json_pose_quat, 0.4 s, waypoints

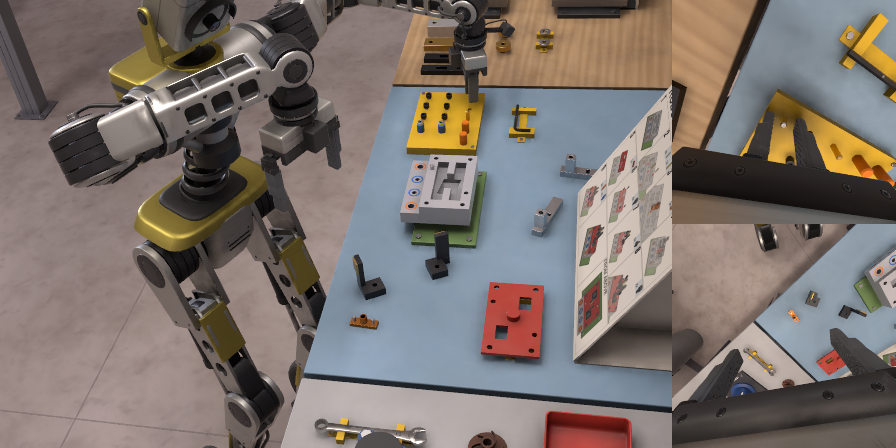R 391 -101 1189, 0 0 -100, 0 100 0, 110. L 221 566 915, -1 0 -100, 72 -69 -1, 26. Base. Camera 1203 -818 2017, -56 52 -65, 75 65 -12
{"right": {"position": [0.391, -0.101, 1.189], "rotation": [0.000, 0.001, 1.000, 0.000], "gripper": 0.110}, "left": {"position": [0.221, 0.566, 0.915], "rotation": [0.003, -0.920, -0.392, 0.003], "gripper": 0.026}, "base": [0.000, 0.000, 0.000]}

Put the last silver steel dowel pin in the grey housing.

{"left": {"gripper": 0.000}}
